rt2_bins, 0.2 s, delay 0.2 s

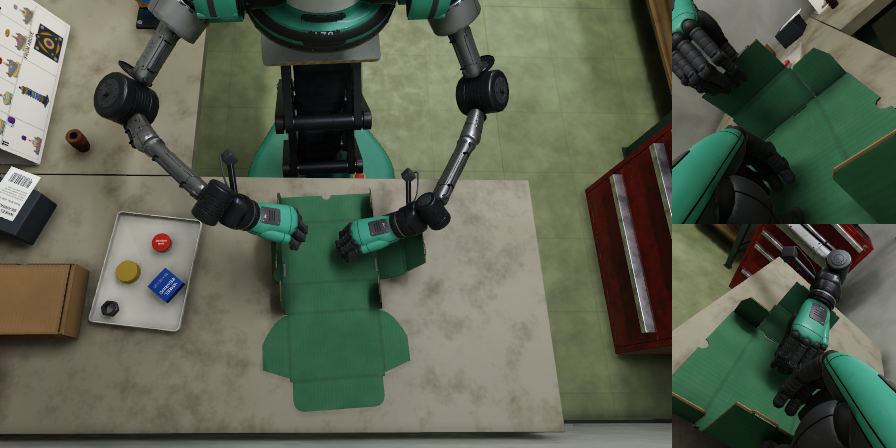R 488 -111 125, 0 0 -100, 4 100 1, 31, tips 15 19 124, 21 65 125, 4 65 125, -12 66 122, -28 68 109. L 498 44 24, 10 -27 -96, -6 96 -28, 23, tips 15 -28 124, 21 -66 125, 4 -65 125, -13 -66 122, -27 -69 109. Base. Camera 831 -54 1111, -33 5 -94, 8 100 3

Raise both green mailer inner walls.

0 130 114 133 149 121 124 184 128 129 128 128 128 128 128 128 128 128 128 128 128 128 128 128 128 128 128 128 128 180 128 128 128 128 128 128 128 128 128 128 128 128 128 128 128 128 128 128
